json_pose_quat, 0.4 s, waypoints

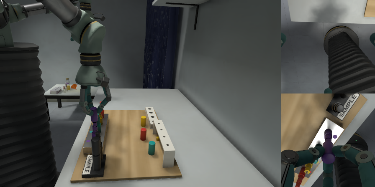R 270 -521 160, 0 -1 -100, -87 50 0, 15, tips 0 -15 145, 13 8 146, -14 8 146. L 452 -25 360, 0 0 -100, 0 -100 0, 142, tips 0 82 147, 71 -41 147, -71 -41 147. Base. Camera 76 -1011 400, 58 74 -33, 79 -61 4
{"right": {"position": [0.270, -0.521, 0.160], "rotation": [0.000, 0.501, -0.865, 0.003], "gripper": 0.015, "thumb": [0.000, -0.015, 0.145], "index": [0.013, 0.008, 0.146], "middle": [-0.014, 0.008, 0.146]}, "left": {"position": [0.452, -0.025, 0.360], "rotation": [0.001, -1.000, -0.001, 0.001], "gripper": 0.142, "thumb": [0.000, 0.082, 0.147], "index": [0.071, -0.041, 0.147], "middle": [-0.071, -0.041, 0.147]}, "base": [0.000, 0.000, 0.000]}

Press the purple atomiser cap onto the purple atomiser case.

{"right": {"position": [0.270, -0.522, 0.148], "gripper": 0.033, "thumb": [0.000, 0.016, 0.123], "index": [-0.025, -0.014, 0.109], "middle": [0.024, -0.015, 0.109]}, "left": {"position": [0.452, -0.025, 0.361], "rotation": [0.000, -1.000, -0.001, 0.001]}}
